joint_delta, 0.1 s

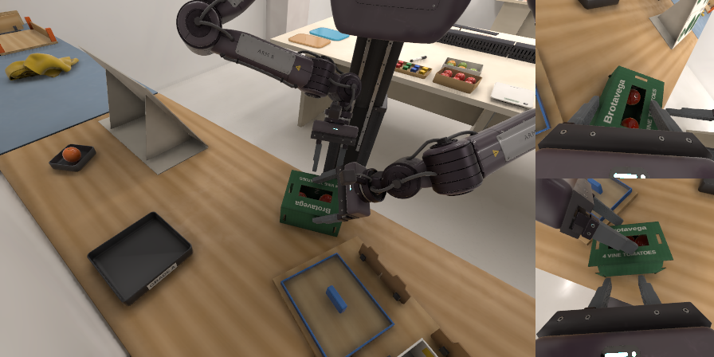R joints 51 37 -118 125 -8 -83 -61, 281 -59 891, 53 2 -85, 4 -100 0, 47. L joints 37 28 -67 86 -55 -3 -123, 387 -58 883, -14 -70 -70, -88 -24 41, 90. Torso joints 855. Base. Camera 848 -42 1373, -69 -22 -69, -32 95 2

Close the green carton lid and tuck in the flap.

R493502516484496514490500 L500500500500500500500500 B500500500
